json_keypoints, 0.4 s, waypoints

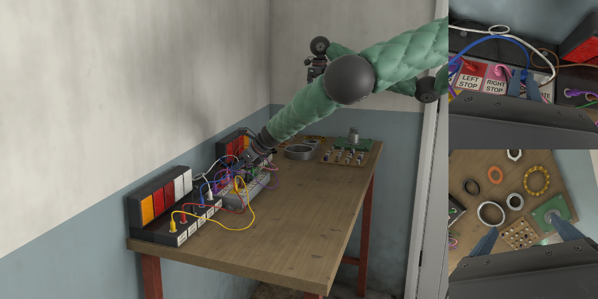R 888 5 255, 0 0 -100, 0 -100 0, 110. L 818 601 64, 65 27 -71, 39 -92 0, 13. Camera -274 1626 604, 71 -64 -30, -67 -74 -3
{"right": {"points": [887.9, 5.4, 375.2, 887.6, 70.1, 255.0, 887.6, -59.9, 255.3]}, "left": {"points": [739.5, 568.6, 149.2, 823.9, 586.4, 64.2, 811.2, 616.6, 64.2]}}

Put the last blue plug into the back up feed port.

{"right": {"points": [886.5, 5.0, 376.2, 886.4, 69.8, 256.1, 886.4, -60.2, 256.3]}, "left": {"points": [740.1, 569.0, 131.2, 821.9, 592.6, 46.0, 814.1, 611.2, 46.1]}}
